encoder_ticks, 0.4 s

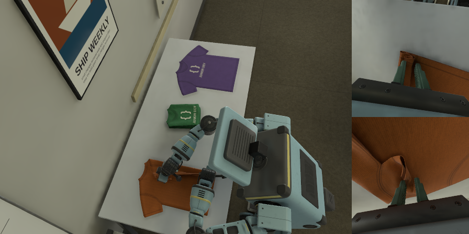R joints 133 -1 -103 63 -101 70 -108, 680 40 25, 43 1 -90, 6 100 4, 22. L joints 125 27 -89 124 88 -71 93, 385 -7 25, -3 -35 -94, 8 93 -35, 22. Torso joints 245. Base. Camera 302 623 1638, 19 -52 -83, -98 -19 -10
3565,2036,872,2759,897,2844,815,22,3469,2350,1041,3464,3046,1239,3111,22,245,0,0,2048

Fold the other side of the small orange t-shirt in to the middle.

3562,2006,876,2722,901,2848,806,22,3520,2286,1015,3428,3084,1134,3137,22,245,0,0,2048
